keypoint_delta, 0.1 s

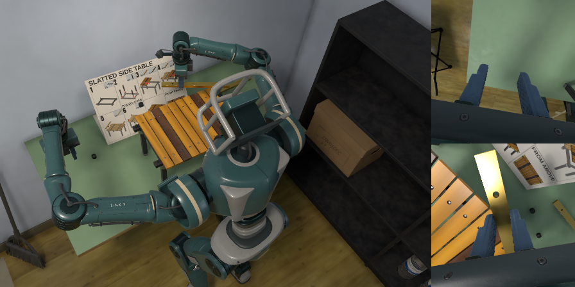R -61 1134 1121, 0 100 0, -5 0 100, 21. L -435 1142 733, 0 100 -1, 84 1 55, 42. Base. Camera 1416, 6 81 59, 100 -7 0

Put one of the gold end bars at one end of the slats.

R459490449493500521507500478 L500500500 B500500500
